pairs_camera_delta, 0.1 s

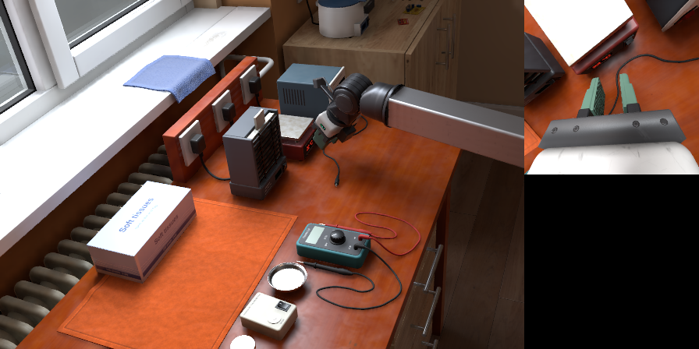R 154 -88 1475, -24 47 85, 78 -43 46, 27. Camera 835, -13 -82 -56

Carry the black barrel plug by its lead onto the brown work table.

position x=-2 y=+3 z=+6
